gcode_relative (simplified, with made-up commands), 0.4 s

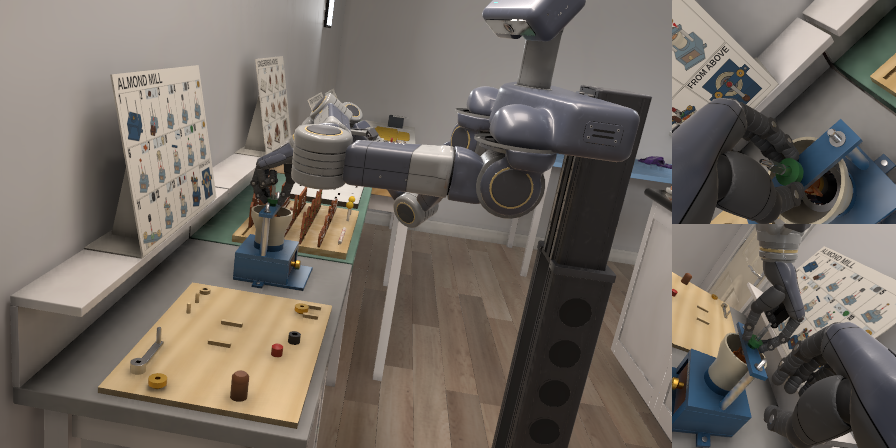R 471 -283 217, 22 48 -85, 31 79 53, 20, tips 15 30 124, 21 64 125, 4 64 125, -12 65 122, -28 67 109. L 516 -120 182, 0 -3 -100, -98 18 -1, 18, tips 15 -30 124, 23 -62 126, 6 -63 125, -10 -43 56, -22 -42 51. Base. Camera 272 1210 549, 7 -95 -29, -99 -11 13

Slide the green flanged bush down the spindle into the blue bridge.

T1 G91 G1 X0.0 Y0.0 Z0.0 A0.0 B0.0 C0.0 S19.7
T2 G91 G1 X0.5 Y-0.1 Z9.8 A-0.1 B-0.1 C0.0 S3.4
